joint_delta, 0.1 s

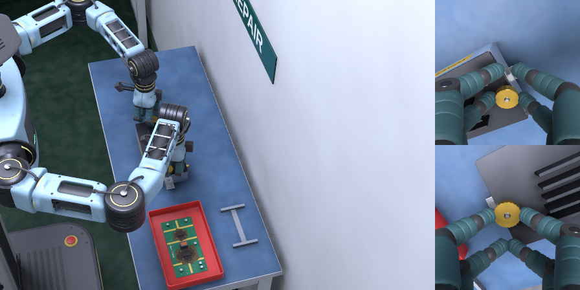R joints 90 35 -91 96 90 -88 -6, 485 -114 865, 0 0 -100, 38 92 0, 20, tips 18 -18 130, 19 18 130, -19 6 127, -19 -6 126. L joints 92 35 -93 104 -89 87 132, 449 98 865, 0 0 -100, 46 89 0, 6, tips 19 12 129, 19 -11 129, -19 -20 131, -19 19 131. Torso joints 606. Base. Camera 253 -1244 2349, 19 61 -77, 96 -26 3

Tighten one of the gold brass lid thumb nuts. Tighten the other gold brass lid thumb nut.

R502525497530501500895485t500512496i500482493m500494498r500507497 L497509503487499502103511t500505502i500494502m500503500r500498500 B500500500
